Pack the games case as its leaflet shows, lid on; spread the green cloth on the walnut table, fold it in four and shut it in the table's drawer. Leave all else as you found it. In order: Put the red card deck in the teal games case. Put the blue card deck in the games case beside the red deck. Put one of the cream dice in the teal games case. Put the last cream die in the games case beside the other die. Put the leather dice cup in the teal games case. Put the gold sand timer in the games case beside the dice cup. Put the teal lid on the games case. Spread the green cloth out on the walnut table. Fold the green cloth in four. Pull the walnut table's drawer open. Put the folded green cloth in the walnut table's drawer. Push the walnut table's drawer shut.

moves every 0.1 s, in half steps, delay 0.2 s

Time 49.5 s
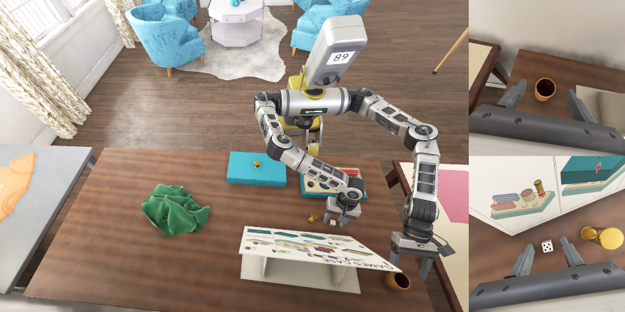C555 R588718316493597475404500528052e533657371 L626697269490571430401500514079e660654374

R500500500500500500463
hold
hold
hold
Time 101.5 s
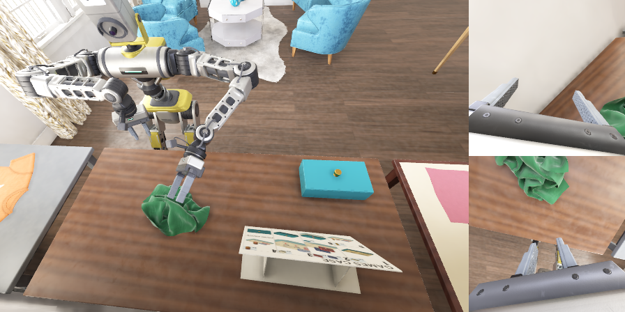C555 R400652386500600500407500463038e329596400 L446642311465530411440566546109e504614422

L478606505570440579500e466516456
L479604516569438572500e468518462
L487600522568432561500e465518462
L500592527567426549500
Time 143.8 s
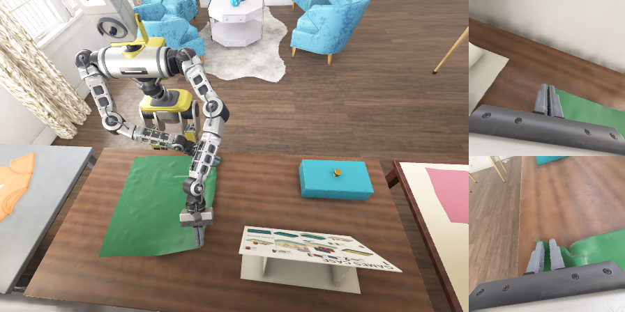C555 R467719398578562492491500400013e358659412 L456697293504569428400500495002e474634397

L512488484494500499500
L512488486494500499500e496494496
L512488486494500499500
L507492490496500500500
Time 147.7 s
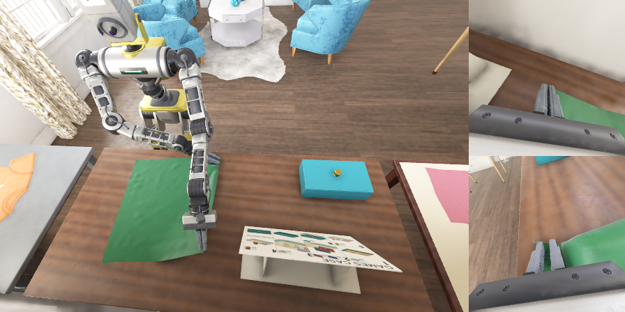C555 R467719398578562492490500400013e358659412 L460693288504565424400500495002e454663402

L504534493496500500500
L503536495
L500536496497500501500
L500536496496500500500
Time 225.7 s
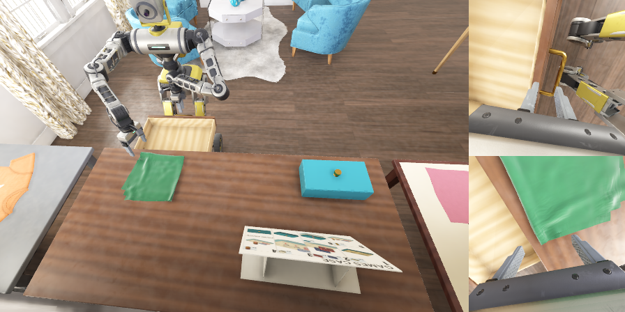C555 R367701410497599490471490405094e327636473 L403720497498599486509514599032e472672479

L541436422503500499500
L537444420503500499504
L531454415
L525464410501500498510
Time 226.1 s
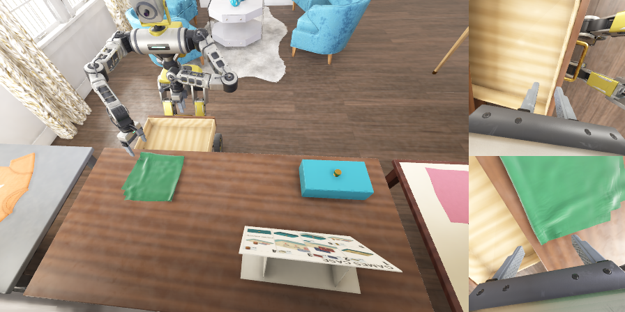C555 R367701410497599490471490405094e327636473 L412705480498599489509511599032e485659480

L514478404
L508488399500500500511
L499498394
L494508390500500500510e465492476
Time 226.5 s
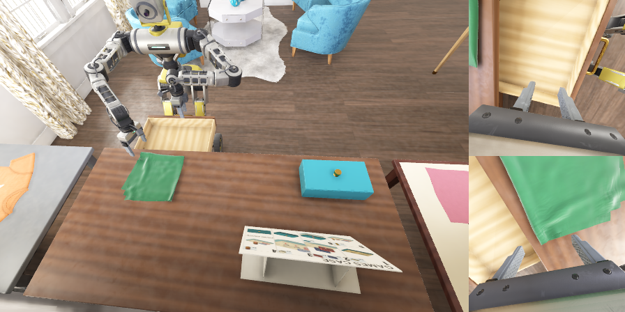C555 R367701410497599490471490405094e327636473 L417697461499600491509509599046e488652480

L493512389498500499500e456490471
L491512388497500501510
L491512388
L491512388496500498508
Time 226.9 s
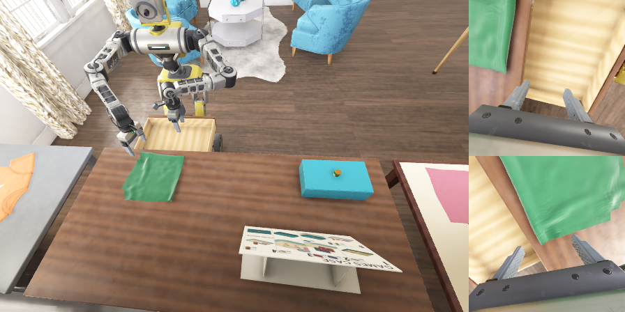C555 R367701410497599490471490405094e327636473 L416698437499600491509509599067e481650475

L492512400496500498500
L492512413
L494508437
L495506462
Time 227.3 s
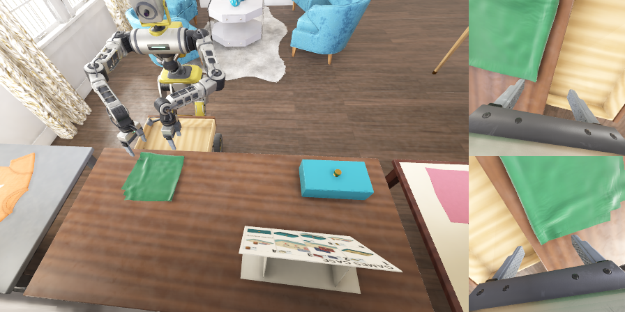C555 R367701410497599490471490405094e327636473 L414700413499600491509509599085e467649469

L498504481
L499502493498500499503
hold
hold
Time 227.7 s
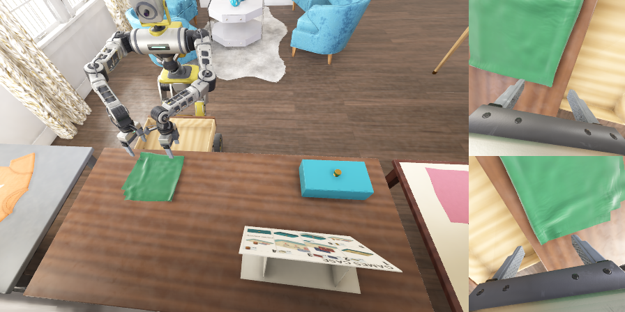C555 R367701410497599490471490405094e327636473 L413701404499600490509510599085e457648467

hold
hold
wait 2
L501500503
hold
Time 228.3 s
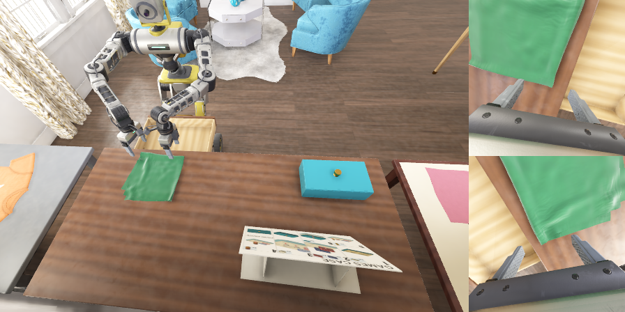C555 R367701410497599490471490405094e327636473 L413701404499599490509510599088e457648467

hold
hold
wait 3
R502512496502498501495 L499512497500500500493
R503526495503496499483 L501526494502502501478
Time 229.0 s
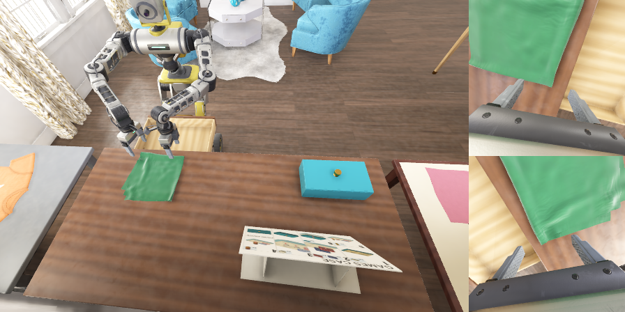C555 R367701410497599490471490405094e327636473 L413701404499599490509510599088e458648467

R504548491505496498500 L503548490504504500500
R505560489505494498495 L504560488507506499470
R504562491504494500500 L503562490505506498500
R503554495503496499500 L504554493503504499500
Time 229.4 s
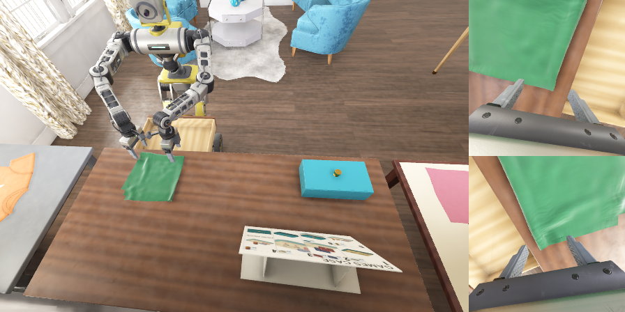C555 R367709408498600493473493404072e331640473 L413709402499600492511508599088e455650467

R502540496 L503540495
R501528498 L501528498
R500516500 L498516499
R500510500 L500510500
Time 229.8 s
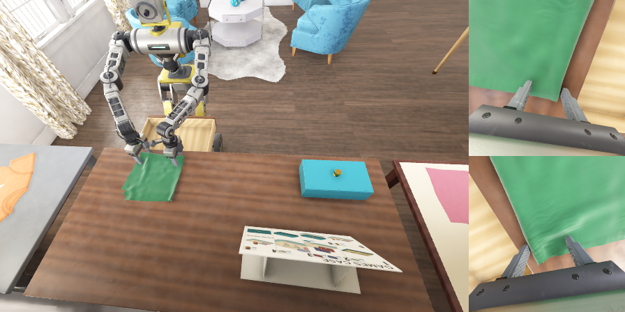C555 R368719407499600495476495403072e338648474 L414719401499600495514505599058e448655467

hold
R500502500500500500490 L501502498500500500490
R498504499502500501490 L500502496
R499502497502500501490 L500502496502500501490
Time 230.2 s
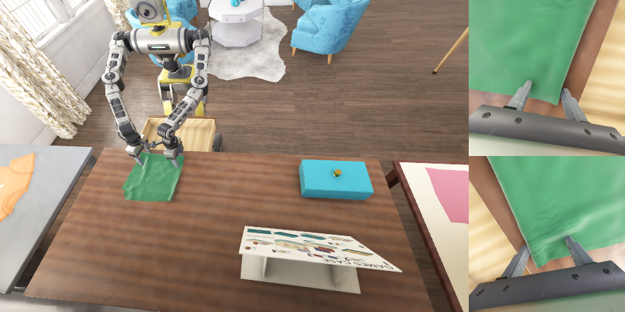C555 R368721407499600495476495403072e340650474 L414721401499600494514506599057e447656468

R501502498500500500490 L499502493502500501490
R500504500500500500490 L499502493500500500490
R497504501500500500490 L500502496500500500490
R497504501500500500490 L503502499500500500490
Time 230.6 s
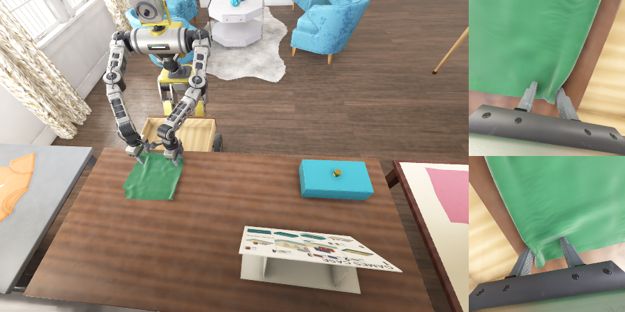C555 R368721407499600495476494403047e341650474 L414721400499600495514505599037e444655467

R497504501502500501490 L500502500500500500490
R500504500502500501490 L500504500501500498491
R499504502503500499490 L500504500501500498491
R499504502501500498490 L503504499500500500495
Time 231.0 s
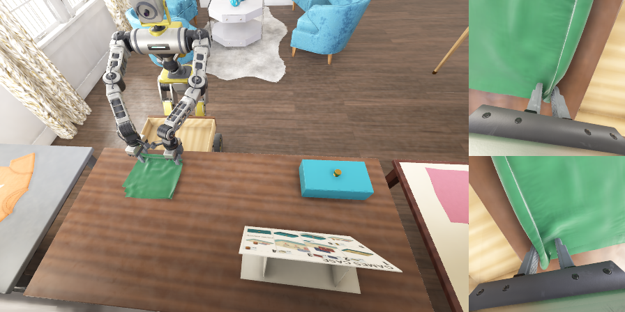C555 R368721406498600494476494403028e341650474 L414721399499600494514506599018e444655467

R499504502500500500490 L500504500500500500495
R499504502502500501491
R497506501502500501493
R497506501500500500495 L503504499
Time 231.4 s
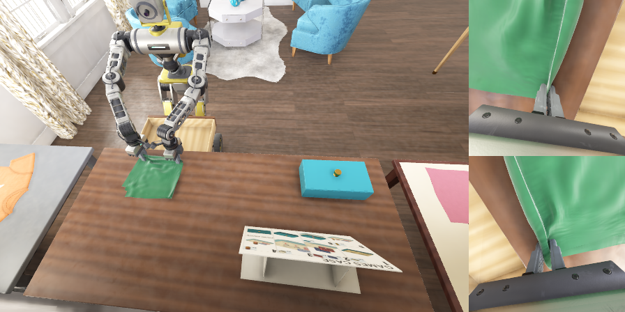C555 R368720407499600494476494403011e340650474 L414721400499600494514506599004e444655467

R498504499 L501500498500500500490
R500502500 L500498500
hold
hold
